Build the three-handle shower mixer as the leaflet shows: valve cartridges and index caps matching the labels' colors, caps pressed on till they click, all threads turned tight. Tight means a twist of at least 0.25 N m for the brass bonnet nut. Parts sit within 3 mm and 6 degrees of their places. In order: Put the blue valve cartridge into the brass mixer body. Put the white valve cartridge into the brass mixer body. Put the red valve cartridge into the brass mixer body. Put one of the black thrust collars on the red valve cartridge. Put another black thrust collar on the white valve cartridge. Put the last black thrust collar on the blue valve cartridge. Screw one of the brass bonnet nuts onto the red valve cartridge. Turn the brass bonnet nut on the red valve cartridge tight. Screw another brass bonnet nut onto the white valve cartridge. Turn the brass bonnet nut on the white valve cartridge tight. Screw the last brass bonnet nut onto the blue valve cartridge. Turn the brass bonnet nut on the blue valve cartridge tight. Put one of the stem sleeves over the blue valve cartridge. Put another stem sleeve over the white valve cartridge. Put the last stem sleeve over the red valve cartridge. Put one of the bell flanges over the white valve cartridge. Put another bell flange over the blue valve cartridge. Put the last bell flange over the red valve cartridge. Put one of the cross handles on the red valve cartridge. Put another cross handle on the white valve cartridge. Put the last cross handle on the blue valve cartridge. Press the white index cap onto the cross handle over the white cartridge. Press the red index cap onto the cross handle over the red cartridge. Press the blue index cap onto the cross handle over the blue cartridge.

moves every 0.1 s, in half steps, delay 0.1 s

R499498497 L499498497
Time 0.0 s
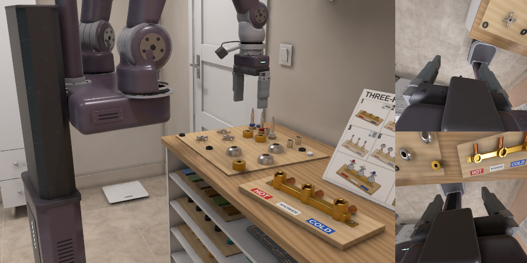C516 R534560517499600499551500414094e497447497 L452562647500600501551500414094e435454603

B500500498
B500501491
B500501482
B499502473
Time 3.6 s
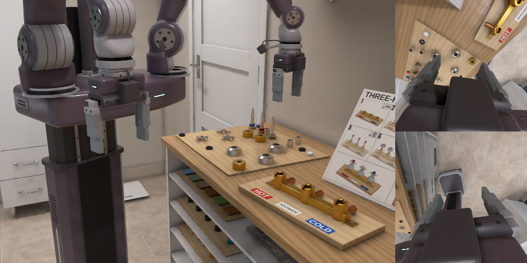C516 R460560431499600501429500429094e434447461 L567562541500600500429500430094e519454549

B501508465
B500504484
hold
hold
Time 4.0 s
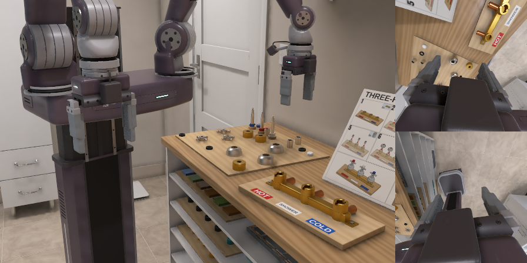C516 R454560431499600501423500436094e429447464 L570562532500600500423500436094e524454542

hold
hold
E506500
E524498
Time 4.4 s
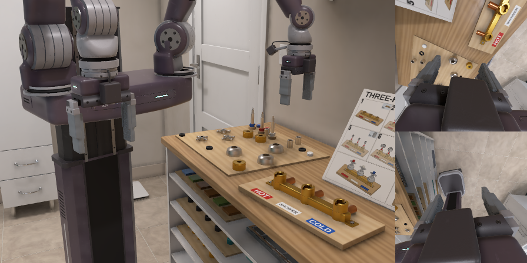C516 R454560431499600501423500436094e430447464 L570562532500600500423500436094e524454542

E554495
E587492
E617489
E638488
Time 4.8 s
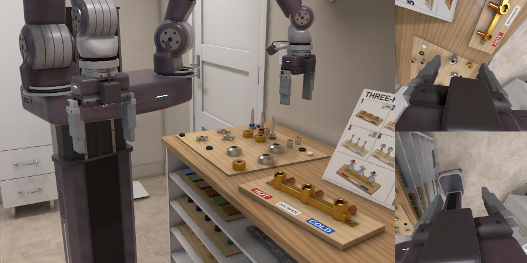C516 R454560431499600501424500436094e430447464 L570562532500600500423500436094e524454542

E648487
E647487
E634488
E611490
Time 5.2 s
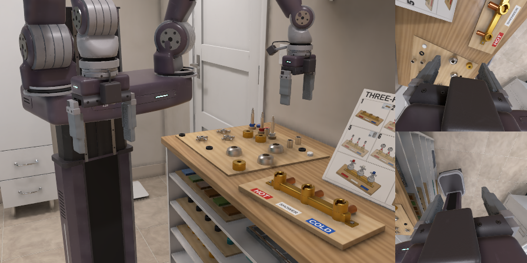C516 R454560431499600501424500436094e430447464 L570562532500600500423500436094e524454542

E578493
hold
hold
hold
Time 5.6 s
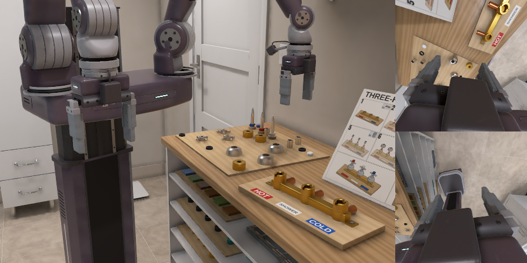C516 R454560431499600501424500436094e430447464 L570562532500600500423500436094e524454542

hold
hold
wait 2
L495504528500492500500
L490510555500484500500
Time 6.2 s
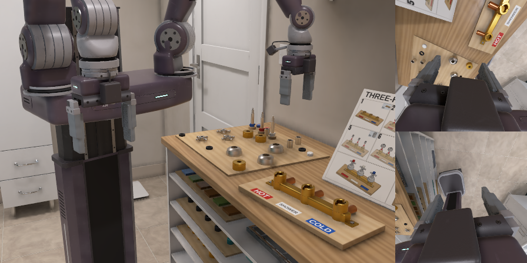C516 R454560431499600501424500436094e430447464 L570562532500600500424500436094e524454542

L487516583500478500500
L487520599500472500500
L487522607500470500500
L484522609502470500500
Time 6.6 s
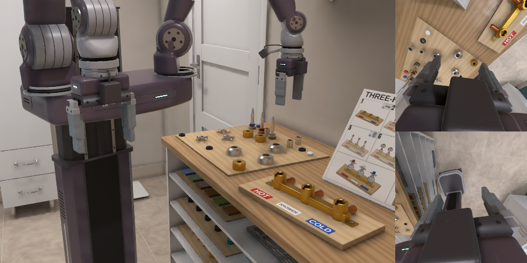C516 R454560431499600501424500436094e429447464 L568566551500600499436499423094e525454550

L486522609502468500500
L486524609502468500500
L484524609504470500500
L486522609504470500500
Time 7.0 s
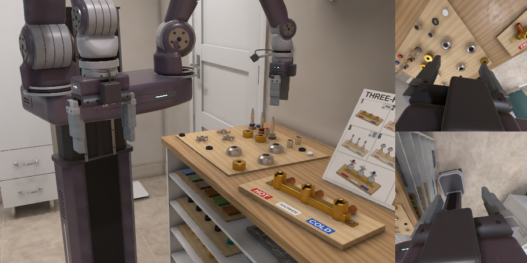C516 R454560431499600501424500436094e430447464 L566572574500600499456499410094e527457562

L486522609502468500500
L486524609502468498460
L486524609504468498460
L486522609504470500460
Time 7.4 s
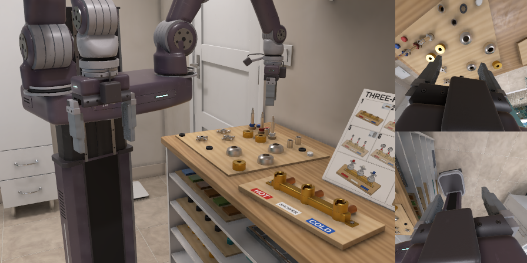C516 R454560431499600501424500436094e430447464 L564577597500600499477499403074e528462576

L486522611502470500480
L484524609502468500500
L486522609502468500500
L486522609502468500500
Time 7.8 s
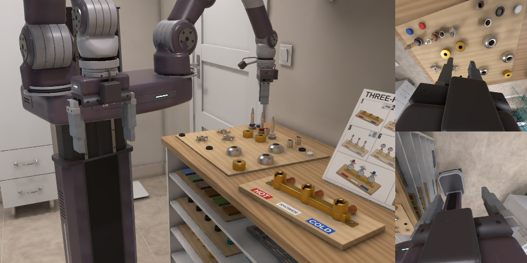C516 R454560431499600501424500436094e430447464 L561582620500600499500499400039e528470590

L486522609504468498500
L487524607504470500500
L487522601502472500500
L488520593502472500500
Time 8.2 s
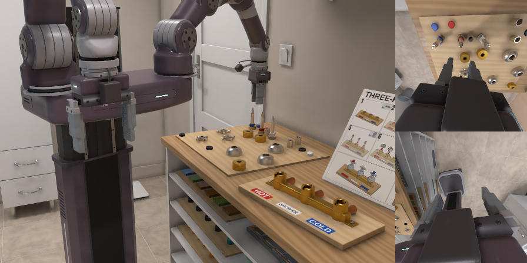C516 R454560431499600501424500436094e429447463 L559587643499600499523499403039e526481603

L490516579504476498500
L491514565504482498500
L493508548502486500500
L497504532502490500500
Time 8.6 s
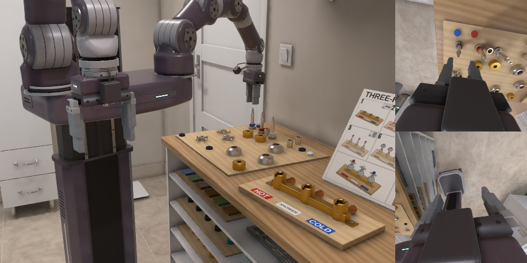C516 R454560431499600501424500436094e429447463 L557591659500600499538499407039e524493612

L498502516
hold
hold
hold
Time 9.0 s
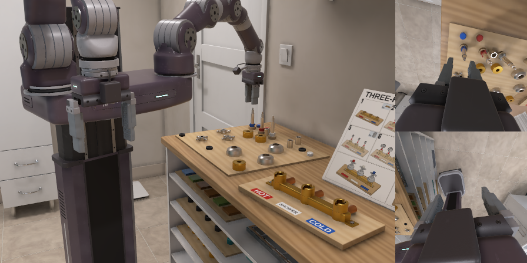C516 R454560431499600501424500436094e429447463 L557592662500600500541500409039e524497614

hold
hold
L500496498
hold
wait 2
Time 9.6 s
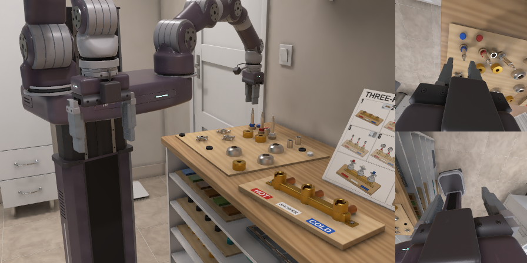C516 R454560431499600500424500436094e429447464 L557592662500600500541500409039e524496614

L503518494
L505538490
L503550492
L500550496
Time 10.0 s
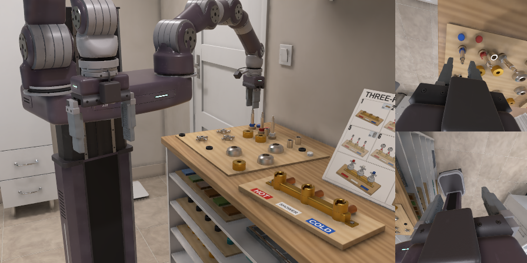C516 R454560431499600501424500436094e429447464 L558597661500600500541500409039e525499614

L498548498
L498542498
L498530500
L498520498
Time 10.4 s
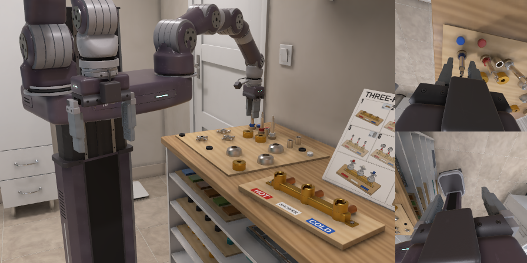C516 R454560431499600501424500436094e429447464 L558607661500600500541500409039e526507615

L498510498
hold
hold
L498498500500500500462
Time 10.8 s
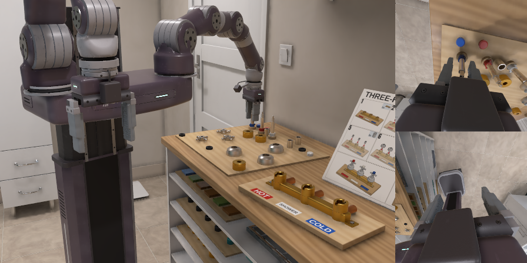C516 R454560431499600501424500436094e429447463 L558609661500600500541500409039e526510616

hold
hold
hold
hold
L498496500
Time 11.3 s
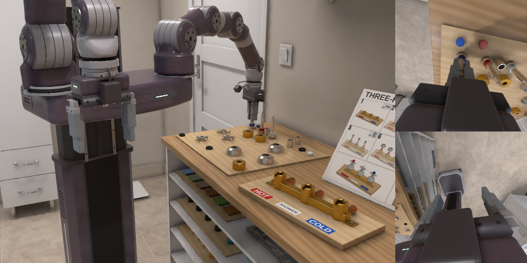C516 R454560431499600501423500436094e429447464 L558610661500600499541500409014e526510616

hold
hold
L498470500
L496442496
L489426473
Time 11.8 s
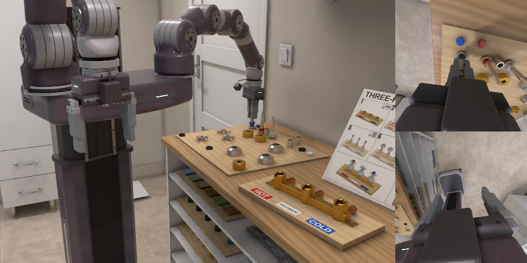C516 R454560431499600500424500436094e429447464 L558606661500600500541500409014e526508616

L480430444500498500500
L473448417
L466470400
L463482392498498502500
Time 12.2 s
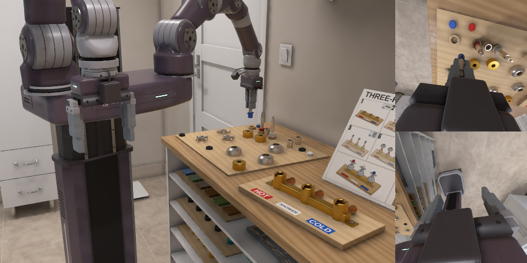C516 R454560431499600500423500436094e429447463 L553594648501600501542501409013e524489610

L463484392
L463484390498498500500
L465484390498498500500
L472486388498498502500
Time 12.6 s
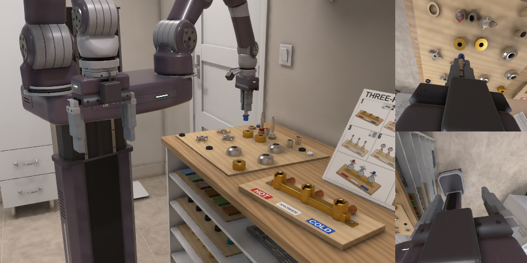C516 R454560431499600500424500436094e430447464 L546591625501600501543501410013e522475599

L482490385498498502500
L494492385
L504494386498496500500
L516498389
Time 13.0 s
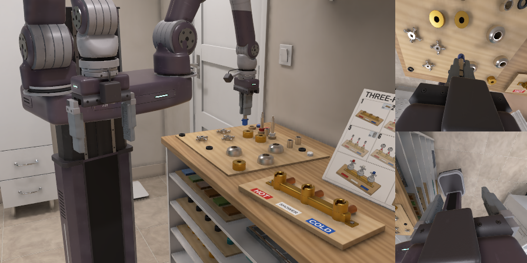C516 R454560431499600500424500436094e430447464 L543589602500600501544501410013e523468587

L522500388
L528500388498498500500
L530502391
L532502391498498500500
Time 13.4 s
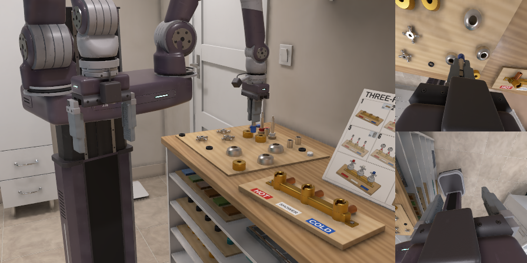C516 R454560431499600500424500436094e430447464 L548590578500600501546501411013e529466572

L532502391
L532502391496498498500
L532502391496496498500
L532500391
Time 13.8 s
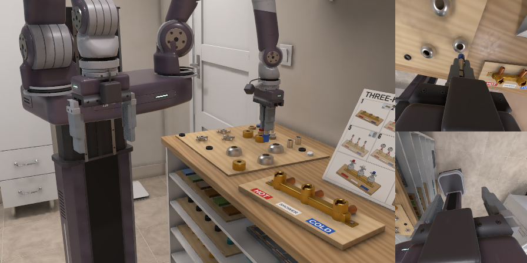C516 R454560431499600500424500436094e430447464 L555590555500600501548501412013e534467556

L532500391498498500500
L532502391498498500500
L531502393498498500500
L530502391498498500500
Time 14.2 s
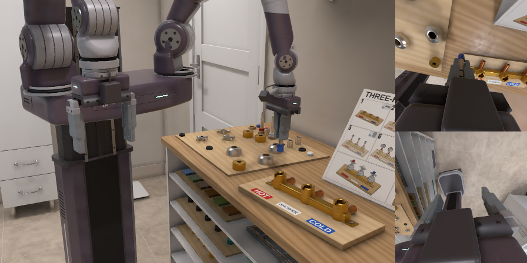C516 R454560431499600500424500436094e430447464 L563591532500600501549501413013e536469540

L532500391
L532500391498498500500
L532502391
L532502391498496498500
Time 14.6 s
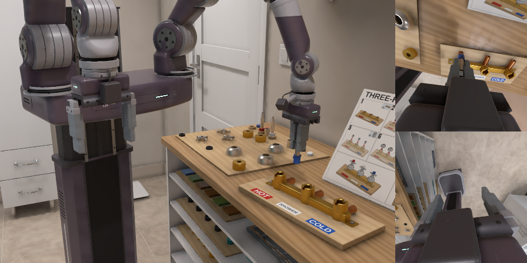C516 R454560431499600500424500436094e429447464 L569592509499600501551502414013e538474526

L532502391
L531502393
L531502393498498500500
L529500396
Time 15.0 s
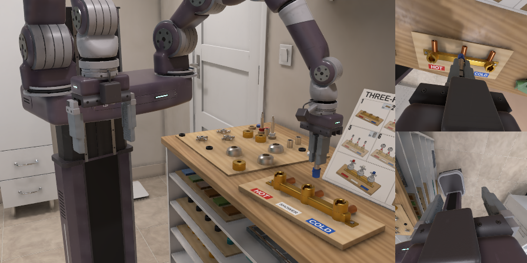C516 R454560431499600501424500436094e429447464 L576593487500600501552501415013e539482514

L528500404498498498500
L523500420
L519500436
L513500451
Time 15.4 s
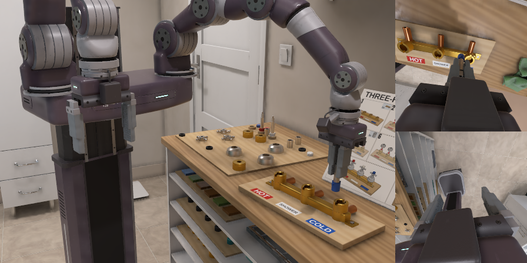C516 R454560430499600501424500436094e429447464 L582593468500600501553501415013e539493504

L508500467498498500500
L504498484
L500498496
hold
